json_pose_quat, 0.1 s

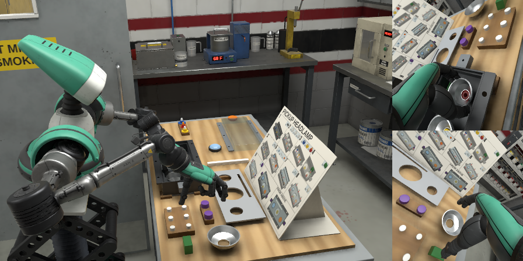R 441 -352 156, 1 0 -100, 100 2 1, 96, tips 15 -12 123, 24 105 124, 6 106 125, -10 40 66, -22 39 60. L 391 -48 61, 5 1 -100, -75 66 -3, 58, tips 16 -10 125, 23 -83 125, 6 -83 125, -10 -43 56, -22 -42 51. Base. Camera 293 -1270 773, 14 91 -40, 99 -16 -3
{"right": {"position": [0.441, -0.352, 0.156], "rotation": [0.004, 0.701, 0.713, 0.004], "gripper": 0.096, "thumb": [0.015, -0.012, 0.123], "index": [0.024, 0.105, 0.124], "middle": [0.006, 0.106, 0.125], "ring": [-0.010, 0.040, 0.066], "little": [-0.022, 0.039, 0.060]}, "left": {"position": [0.391, -0.048, 0.061], "rotation": [0.023, -0.412, 0.911, -0.007], "gripper": 0.058, "thumb": [0.016, -0.010, 0.125], "index": [0.023, -0.083, 0.125], "middle": [0.006, -0.083, 0.125], "ring": [-0.010, -0.043, 0.056], "little": [-0.022, -0.042, 0.051]}, "base": [0.000, 0.000, 0.000]}

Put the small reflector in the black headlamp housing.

{"right": {"index": [0.023, 0.106, 0.124]}, "left": {"position": [0.392, -0.048, 0.056], "rotation": [0.022, -0.412, 0.911, -0.007], "gripper": 0.043, "thumb": [0.017, -0.026, 0.123], "index": [0.023, -0.076, 0.125], "middle": [0.006, -0.075, 0.124], "ring": [-0.010, -0.042, 0.056], "little": [-0.021, -0.041, 0.051]}}
